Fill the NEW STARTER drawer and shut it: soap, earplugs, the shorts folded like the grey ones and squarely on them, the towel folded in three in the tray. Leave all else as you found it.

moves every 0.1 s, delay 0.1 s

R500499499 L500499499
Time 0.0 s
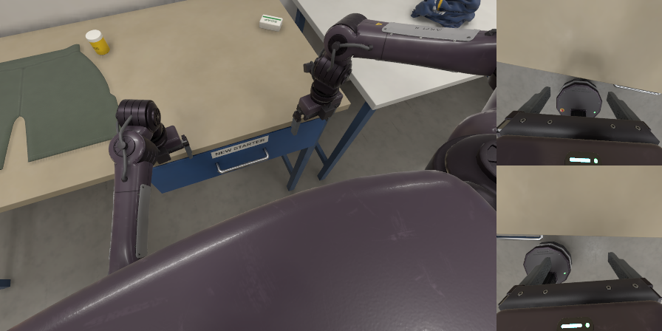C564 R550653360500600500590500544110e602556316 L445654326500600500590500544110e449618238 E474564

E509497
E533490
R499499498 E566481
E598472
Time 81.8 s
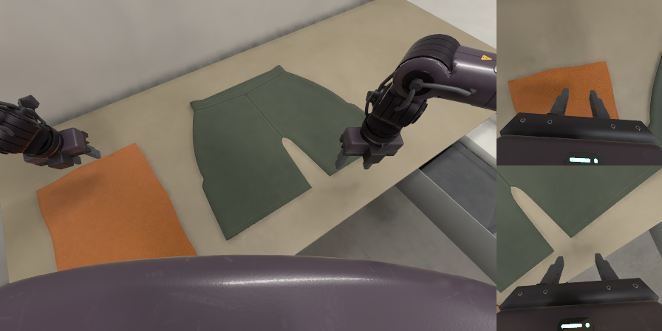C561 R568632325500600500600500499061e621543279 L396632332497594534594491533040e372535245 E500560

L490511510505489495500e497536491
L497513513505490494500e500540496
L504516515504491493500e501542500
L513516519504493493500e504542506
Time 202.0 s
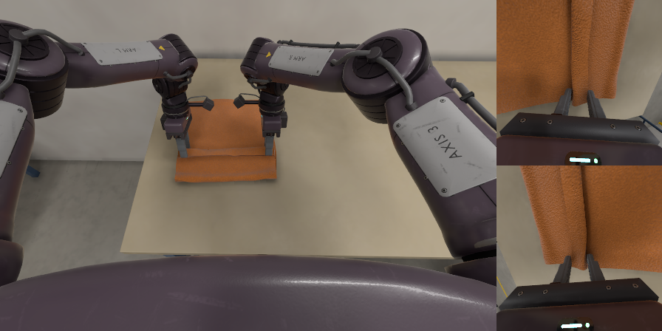C561 R517652350500594466500534594030e547552311 L454652348500594466500466406030e430549310 E500560

R502497503506500500500 L501496504506500500500
R502494507509500500500 L500494507509500501500
R501492510511500500503 L500492510511500500503
R501489511512500500500 L500489512512500500500
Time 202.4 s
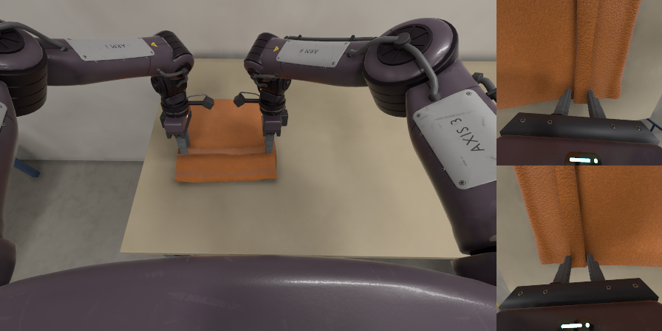C561 R517651353500597476500524597030e553550311 L454651351500597476500476403030e426547308 E500560

R500487512511500500507 L500487513511500500507
R500484512509500500500 L499484512509500500500
R499482511507500500505 L497481511507500500511
R498480511507500500500 L497480511507500500500
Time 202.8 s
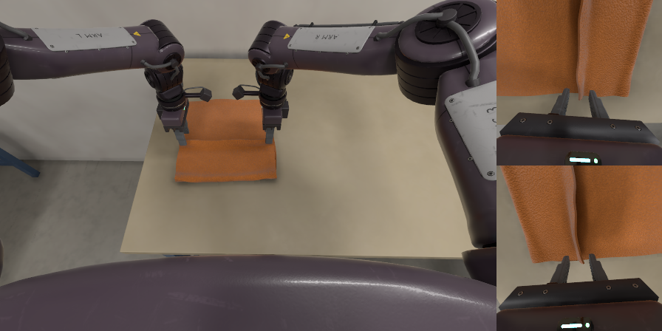C561 R517645359500600491500509600042e560544312 L453645357500600491500491400042e419542306 E500560

R499481511506500500500 L497481511506500500500e499488498
R499485508505500500500 L499485508505500500500
R500490504503500500500 L500490504503500500500
R501495501 L500495501
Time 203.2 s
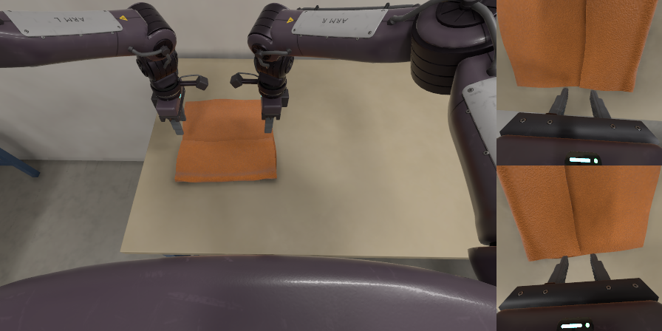C561 R516638363500600499500501600042e561539311 L452638361500600499500499400042e416537304 E500560

R501498500501500500503 L500498500501500500503
hold
hold
hold
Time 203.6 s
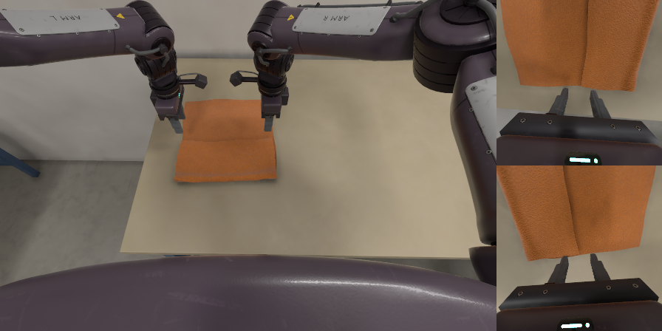C561 R516637364500600500500500600045e562539311 L452637362500600500500500400042e415536304 E500560

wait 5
R501500499 L501499499
hold
hold
hold
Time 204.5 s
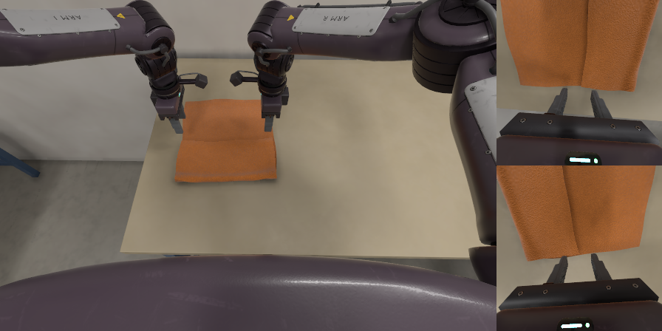C561 R516637364500600500500500600045e562539311 L452637362500600500500500400045e415536304 E500560

B502500501
B510499501
B520498500
B529497500
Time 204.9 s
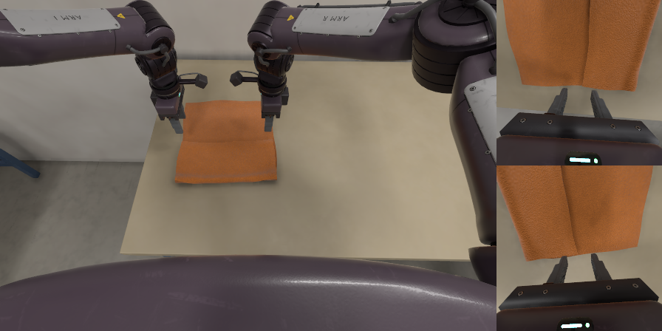C560 R516637365500600501500499600045e562539312 L452637363500600501500501400045e416537305 E500560

B533497500
B533497500
B528497500
B519498500
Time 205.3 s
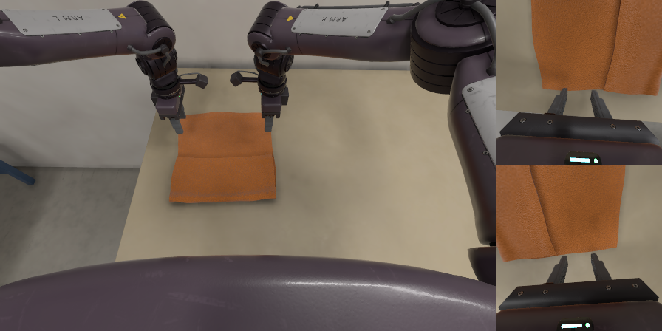C561 R516638364500600500500500600045e561539308 L452638362500600500500500400045e416537301 E500560

B509499500
hold
hold
R501500499
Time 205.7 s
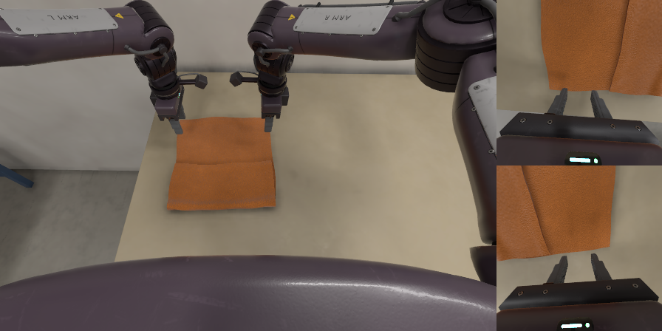C561 R516637363500600501500499600045e562538311 L452637361500600500500500400045e415536303 E500560

hold
hold
hold
hold
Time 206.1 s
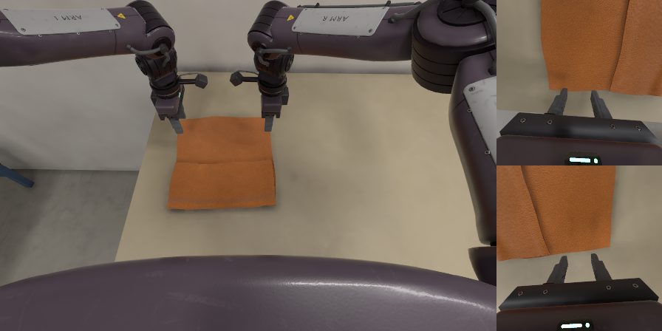C561 R516637364500600500500500600045e561539311 L452637362500600500500500400045e416536304 E500560

hold
R498504507 L499504507
R496511518 L498510518
R494514521 L497513522
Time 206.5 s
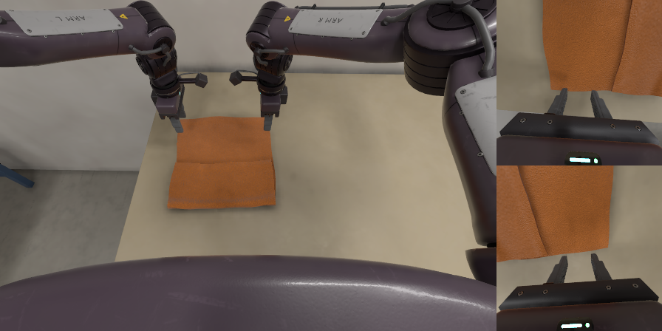C561 R515639367500600500500500600045e559540312 L452639365500600500500500400045e417537305 E500560

R495513521 L496513522
R496512519500501500500 L496512521
R496509517e453532489 L497509518e528522508
R496503509e468522491 L499505509e520518505
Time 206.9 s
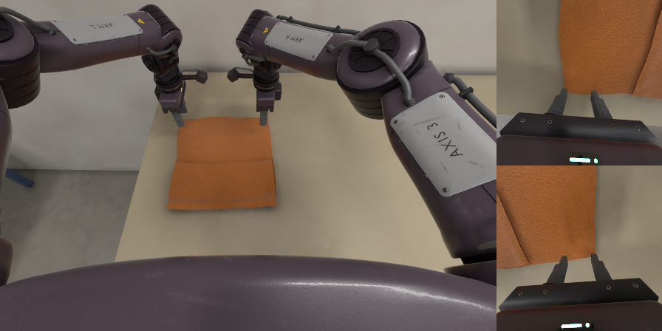C561 R513645376500600499501501600045e544550310 L450645375500600500500500400045e426543308 E500560

R498498501502499500500e488510495 L500501501
Re497505498
hold
hold
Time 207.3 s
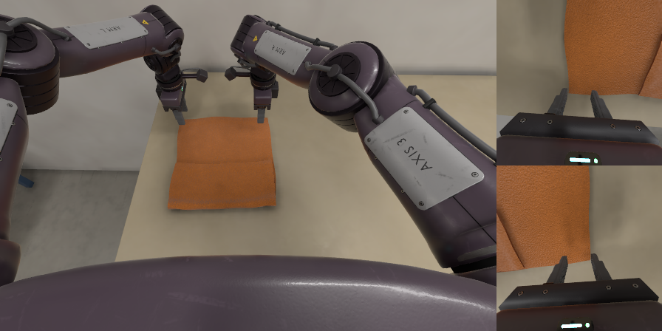C561 R511646379500600500500500600045e537555308 L450646377500600500500500400045e430547309 E500560

hold
R503499496
R504499495 L501499497
R504498494
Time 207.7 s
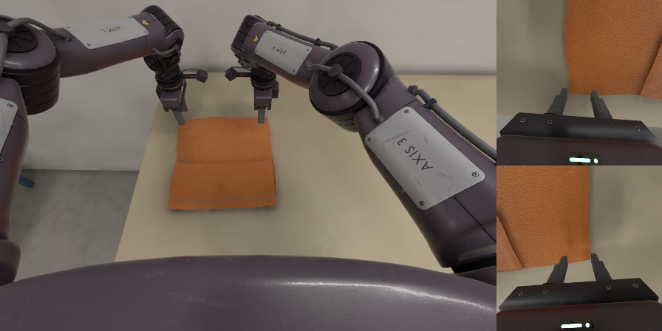C561 R512646379500600501500499600045e537555308 L450646377500600500500500400045e430547309 E500560

hold
R503499496 L501499498
hold
hold
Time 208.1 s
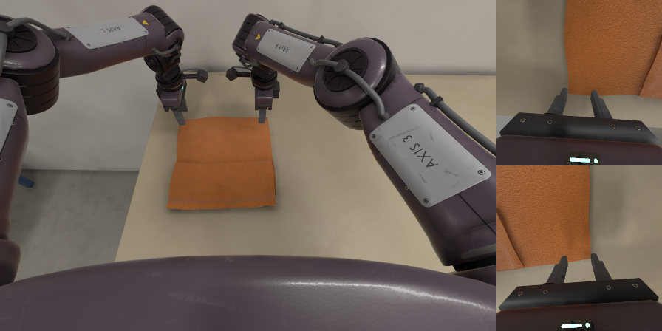C561 R512646379500600501500499600045e538554308 L450646377500600500500500400045e430547309 E500560

R502502496 L501502498
R502505495 L501505497
R503509495 L500509497
R503512496 L500512497
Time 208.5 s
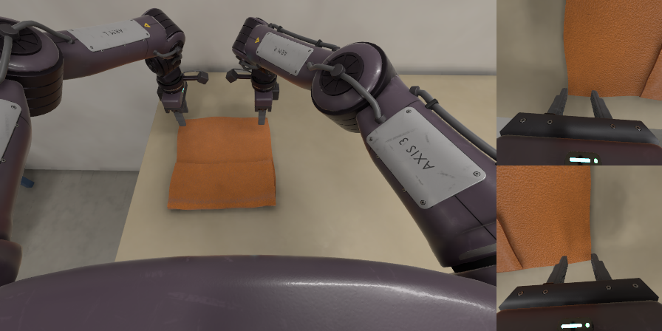C561 R512648379500600501500499600045e537555308 L450648377500600500500500400045e430548309 E500560

R503513496 L500513497
R502512496 L500512498
R502509495 L501510498
R502506495e499506499 L501507497
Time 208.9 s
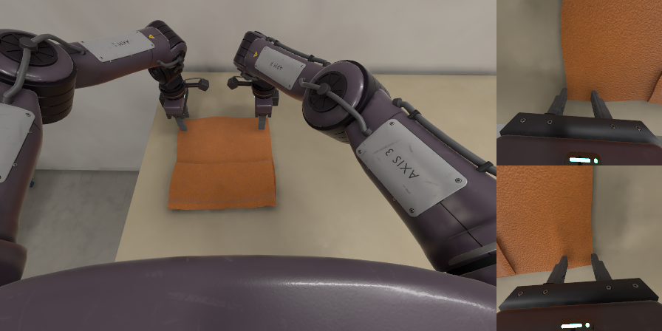C561 R512654378500600500500500600045e535560307 L450654377500600500500500400045e432552310 E500560

R503505495e502503500 L500506497
R502505495500500501500e503502500 L500505497
R502504495e501504499 L501503498500500500497
R502502495500501500497e498505498 L501503498500500500496
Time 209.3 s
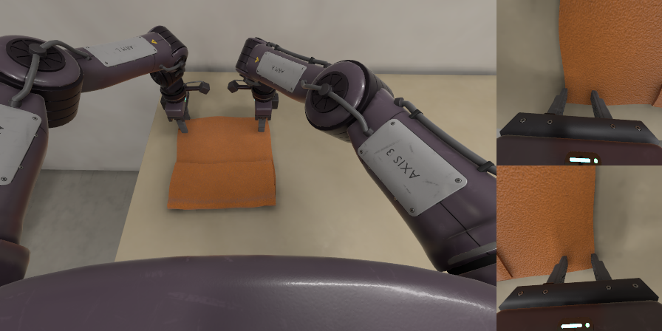C561 R512656378500600500500500600045e536560307 L450656377500600500500500400045e432554310 E500560

L501503498500500500509
hold
R501502496499500501496
hold
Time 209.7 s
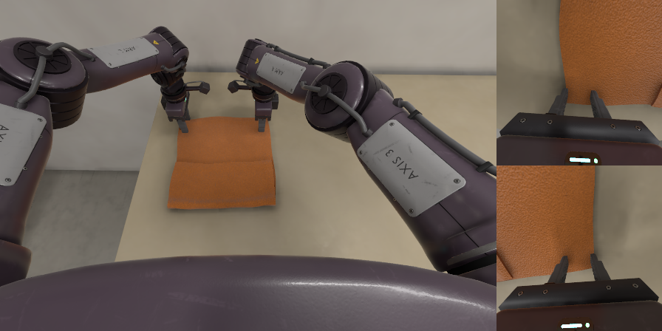C561 R512656379500600500501500600041e536560308 L450656378500600500500500400044e434555310 E500560

R501502496500499500503
hold
hold
R502502496500500500495 L501503497500500500495
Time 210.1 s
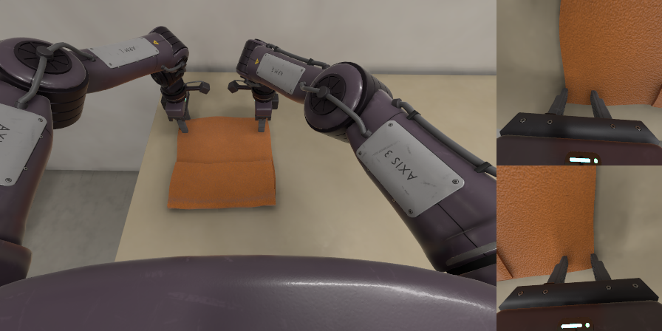C561 R512656379500600500500500600044e536561308 L450656378500600500500500400044e434555310 E500560

R502502497
R502502497500500500494e494511496 L501503497500500500495
R502502497e494511496
Re497507497
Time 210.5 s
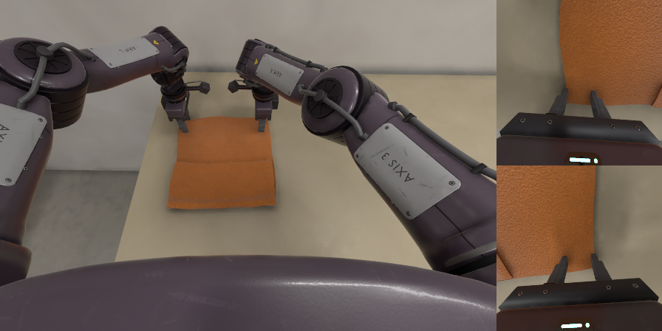C561 R512656379500600500500500600040e535562307 L450656378500600500500500400039e434555311 E500560

hold
hold
R502502496501500500495 L500503498500500500494
hold
R502502496499500500500
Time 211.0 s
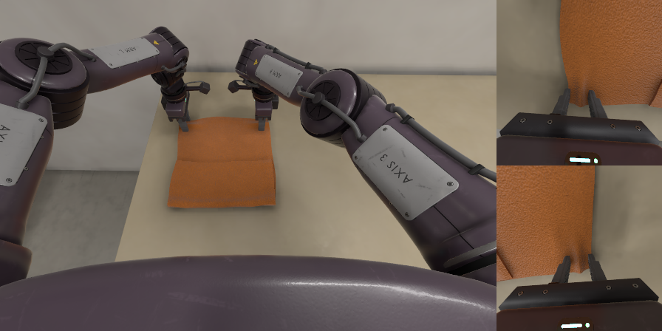C561 R512656379500600501500499600034e535562307 L450656378500600500500500400033e434555311 E500560

hold
R501502496
hold
R501502496500500500494 L500502498501500501494
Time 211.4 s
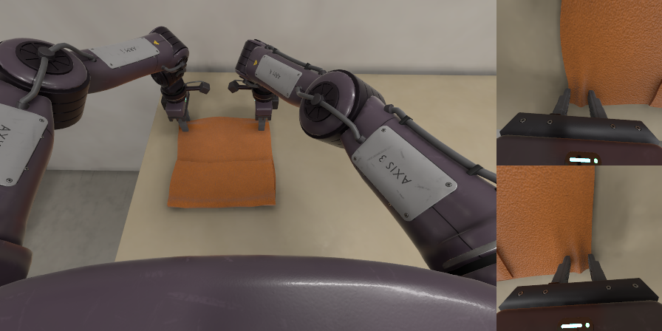C561 R512656379500600500500500600034e535563307 L450656378500600500500500400033e434555311 E500560

hold
Re503499501 L500503498500501500500
hold
L500502498500500500500
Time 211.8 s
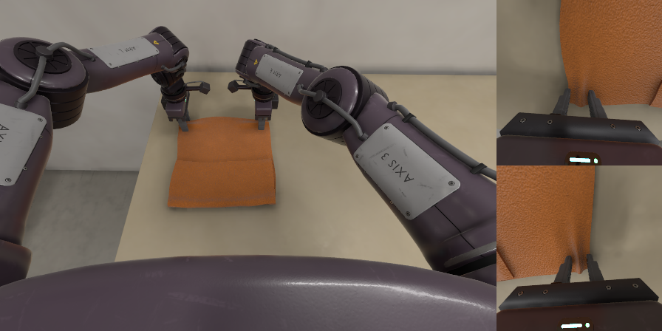C561 R512656379500600500500500600028e535562307 L450656378500600500500500400028e434554311 E500560

R502502496
R502502496500500500494 L500503497500500500494
hold
R502501496e502499500
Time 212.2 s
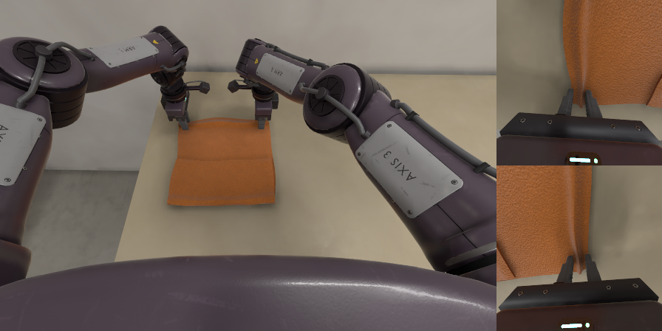C561 R512656379500600500500500600022e536561307 L450656378500600500500500400022e433555310 E500560

hold
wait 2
R502502496500500500495 L500502498500500500494
hold
R502501497
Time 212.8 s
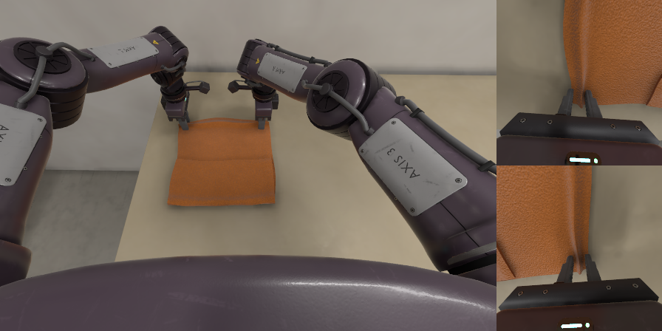C561 R512656379500600500500500600022e537560308 L450656378501600500500500400022e434555310 E500560

hold
hold
hold
R502502496500500500494 L500502497501500501494
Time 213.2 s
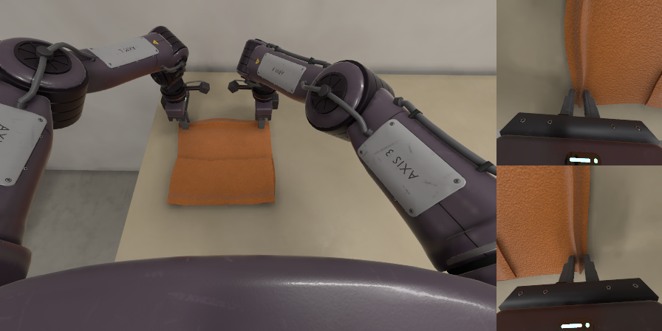C561 R512656379500600500500500600017e536560308 L450656378501600500500500400016e434555310 E500560

hold
L500502498500500500500
hold
hold
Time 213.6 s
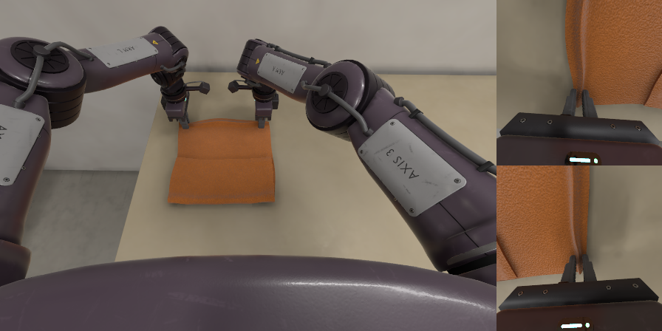C561 R512656379500600500500500600012e537560308 L450656378500600500500500400011e433554310 E500560

R502501496500500500496 L500502497500500500497
L500502497500500500497
hold
R501501496
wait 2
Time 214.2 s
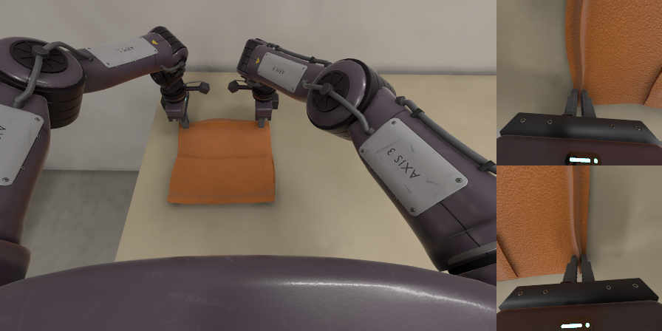C561 R512656379500600500500500600008e537560308 L450656377500600500500500400007e433554310 E500560

hold
L501502498
hold
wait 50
R502499495 L500500495
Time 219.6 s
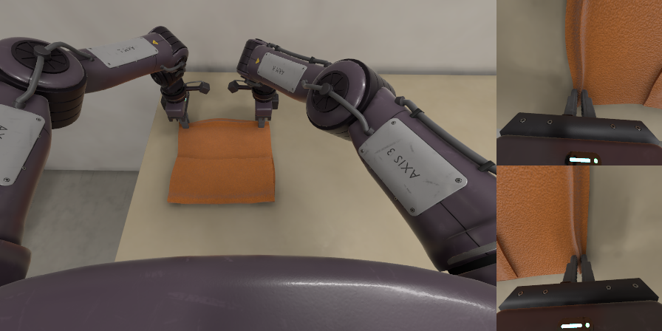C561 R512656379500600500500500600008e537560308 L450656377500600500500500400007e433555310 E500560

R502497493501500500500 L500497493
R502494489 L501493490501500500500
R503489486e517489505 L501489487502500501495
R503486484501500500500e521490504 L501486485
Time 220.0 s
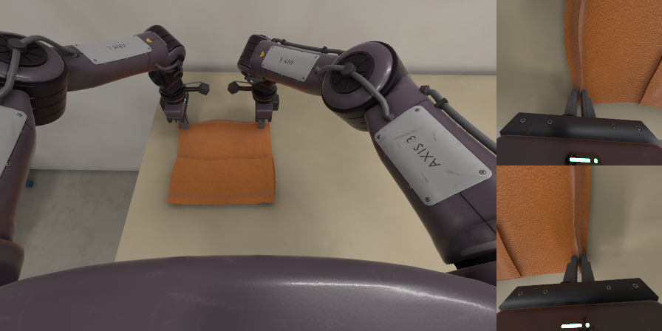C561 R512655375500600501500499600007e541555309 L450654374500600501500501400007e429552309 E500560

R503485482e522490504 L501485484501500500500
R503485483501500500500e521491503 L501486484502500500500
R502486484502500500500e519490502 L501486485
R501486484 L501486486501500500500
